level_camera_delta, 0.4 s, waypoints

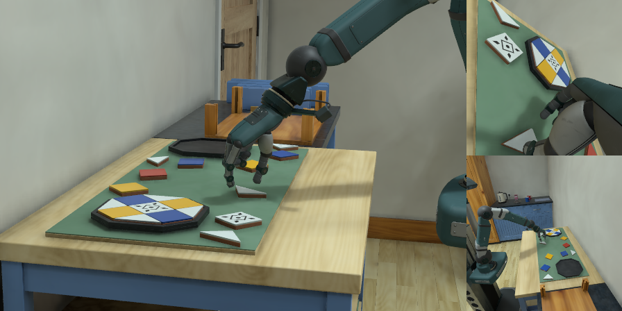R 27 361 1396, -10 98 17, -86 0 -51, 26, tips 15 19 125, 15 75 126, 6 44 74. Camera 408, 0 22 97, 100 -2 0

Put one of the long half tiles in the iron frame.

R500500520498507499499t500499500i500500500m500500500
